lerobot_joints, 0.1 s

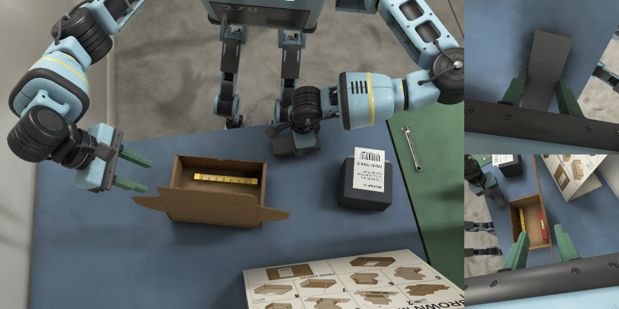R joints 126 22 -63 40 110 -101 -64, 657 -167 336, -3 64 -77, 100 3 0, 41. L joints 121 38 -108 121 83 -75 10, 409 142 31, 0 0 -100, -96 -28 0, 45. Torso joints 388. Base. Camera 909 62 1098, -38 -8 -92, -14 99 -3
{"right_j1.pos": 126.3, "right_j2.pos": 21.7, "right_j3.pos": -62.7, "right_j4.pos": 40.0, "right_j5.pos": 110.0, "right_j6.pos": -100.7, "right_j7.pos": -63.5, "right_grip.pos": 37, "left_j1.pos": 120.7, "left_j2.pos": 38.0, "left_j3.pos": -107.7, "left_j4.pos": 121.3, "left_j5.pos": 83.0, "left_j6.pos": -75.0, "left_j7.pos": 10.1, "left_grip.pos": 41, "t1.pos": 387.8, "forward.pos": 0.0, "left.pos": 0.0, "turn_left.pos": 0.0}

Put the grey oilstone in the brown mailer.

{"right_j1.pos": 125.9, "right_j2.pos": 21.7, "right_j3.pos": -62.7, "right_j4.pos": 40.1, "right_j5.pos": 109.9, "right_j6.pos": -100.5, "right_j7.pos": -63.6, "right_grip.pos": 37, "left_j1.pos": 126.1, "left_j2.pos": 39.5, "left_j3.pos": -104.6, "left_j4.pos": 123.6, "left_j5.pos": 89.4, "left_j6.pos": -78.3, "left_j7.pos": 7.6, "left_grip.pos": 32, "t1.pos": 389.9, "forward.pos": 0.1, "left.pos": -0.1, "turn_left.pos": 0.0}
